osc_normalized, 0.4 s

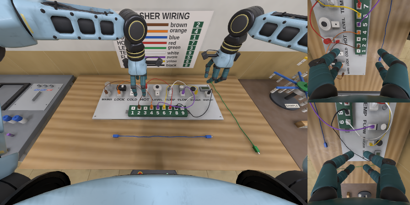R 507 -281 229, 0 0 -100, 100 -1 0, 20, tips 19 -18 131, 19 18 131, -19 18 131, -19 -18 131. L 461 56 232, 0 0 -100, -100 1 0, 85, tips 19 51 132, 19 -51 131, -19 -51 131, -19 51 131. Base. Camera 127 -2 560, 58 0 -81, -1 -100 0

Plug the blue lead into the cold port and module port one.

[-0.002, 0.008, 0.004, -0.002, -0.001, 0.000, 0.64, 0.000, 0.000, 0.000, 0.000, 0.000, 0.000, 0.000, 0.000, 0.000, 0.000, 0.000, 0.000, -0.002, 0.008, 0.001, -0.002, 0.000, 0.000, -0.53, 0.000, 0.000, 0.000, 0.000, 0.000, 0.000, 0.000, 0.000, 0.000, 0.000, 0.000, 0.000, -0.083, 0.216, -0.001]
